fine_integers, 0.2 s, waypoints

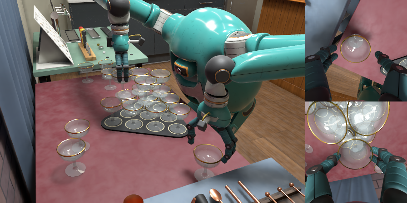R 435 -7 932, 0 0 -100, 40 92 0, 71, tips 0 -47 145, 12 41 146, -12 41 146. L 368 386 832, -1 0 -100, 33 -94 0, 92, tips 0 56 145, 12 -54 147, -12 -54 147. Base. Camera 803 760 1290, -48 -73 -49, -84 54 1
43517,-666,93182,6371,30746,69,7139,0,-4702,14524,1152,4149,14642,-1151,4144,14649,36752,38573,83180,30943,5216,-91,9229,0,5562,14520,1152,-5357,14672,-1151,-5398,14664,0,0,0

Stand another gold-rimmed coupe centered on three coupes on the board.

43404,-473,91682,6362,30737,76,5670,0,-3875,14481,1152,3382,14571,-1152,3395,14573,36722,38711,81780,30942,5213,-84,9248,0,5611,14519,1152,-5393,14669,-1151,-5434,14660,4,1,0
